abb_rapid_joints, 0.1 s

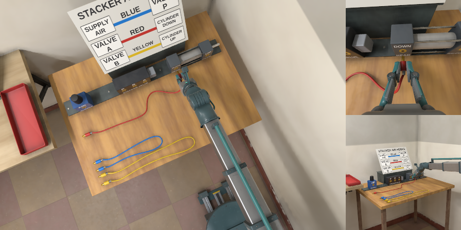R joints 0 81 163 167 0 -35 0, 995 -2 63, 72 0 -69, 0 -100 0, 15. Torso joints 580. Base. Camera 693 171 1090, 14 -6 -99, -41 -91 0
MoveAbsJ [0.2,81.3,163.1,166.8,0.1,-35.3,0.0], vmax, fine, tool0;
g_MoveTo 14.6;
Set_torso [580.0];
Set_base [0.0,0.0,0.0];

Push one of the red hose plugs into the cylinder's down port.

MoveAbsJ [0.1,81.4,164.9,168.6,0.1,-35.4,0.0], vmax, fine, tool0;
g_MoveTo 0.3;
